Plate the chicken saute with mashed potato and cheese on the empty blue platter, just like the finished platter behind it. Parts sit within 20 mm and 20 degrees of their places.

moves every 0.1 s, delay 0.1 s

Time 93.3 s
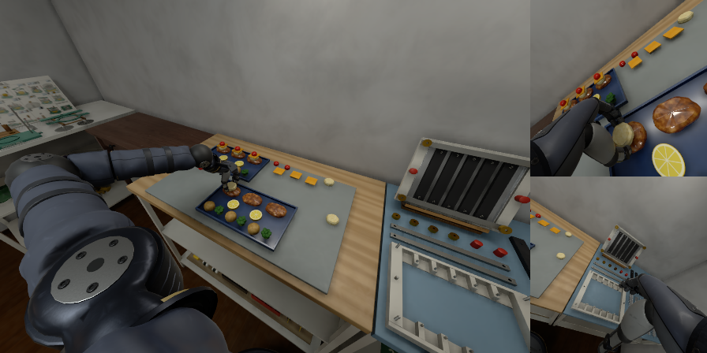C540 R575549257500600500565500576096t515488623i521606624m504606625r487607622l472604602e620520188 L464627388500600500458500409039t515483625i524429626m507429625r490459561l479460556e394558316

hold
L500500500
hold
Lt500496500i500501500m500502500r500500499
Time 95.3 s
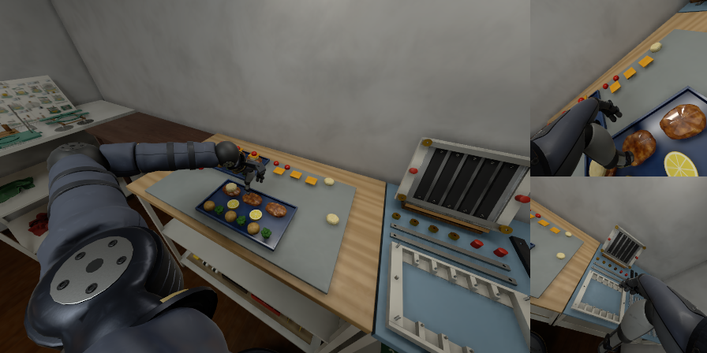C540 R575549257500600500565500576096t515488623i521606624m504606625r487607622l472604602e620520188 L494620377501600500450500413063t515492625i524414625m507415626r490459566l479461560e408558331

L549502482500504500500
L549503481500503500500
L549503481500503500500
L549504481500504500500e546499522
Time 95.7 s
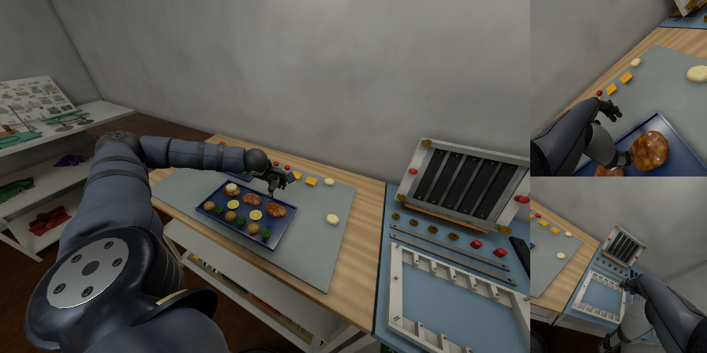C540 R575549257500600500565500576096t515488623i521606624m504606625r487607622l472604602e620520188 L515621369500600500446500416063t515492625i524414625m507415626r490459566l479461560e424557342

L549503482500504500500e547498518
L550503482500503500500e549500516
L549504482500503500500e549501512
L549504482500504500500e549501510
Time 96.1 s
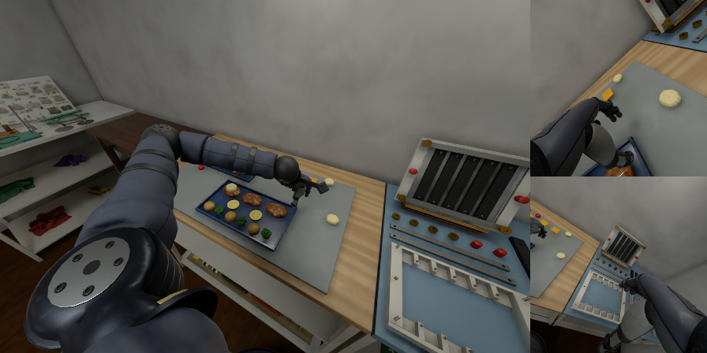C540 R575549257500600500565500576096t515488623i521606624m504606625r487607622l472604602e620520188 L537623362500600500442500419063t515492625i524414625m507415626r490459566l479461560e445557349

L547504482500503500500e547502505
L544504483500503499500e543504502
L536503486500503499500e535502500
L526502490e525502499
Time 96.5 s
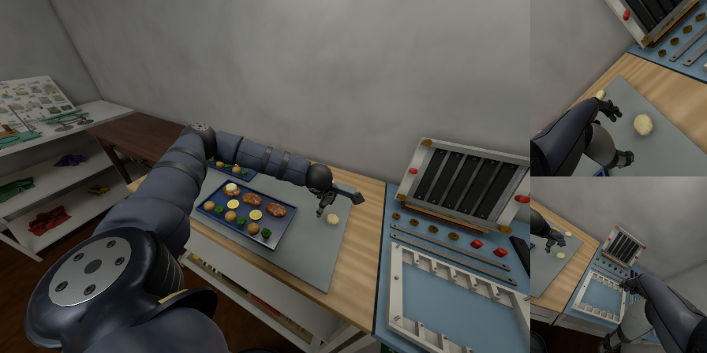C540 R575549257500600500565500576096t515488623i521606624m504606625r487607622l472604602e620520188 L556624355500600500438500422063t515492625i524414625m507415626r490459566l479461560e464558351

L514501495
L504500498
hold
hold
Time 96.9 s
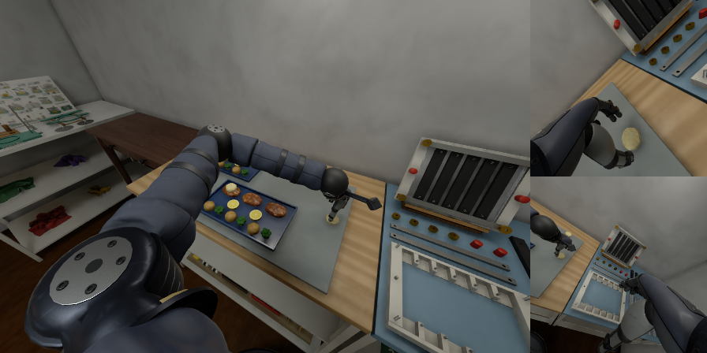C540 R575549257500600500565500576096t515488623i521606624m504606625r487607622l472604602e620520188 L561625353500600500437500422063t515492625i524414625m507415626r490459566l479461560e468558351

hold
hold
L500508500500504500500t500497500i500506501m500505500
L500516500500507500500
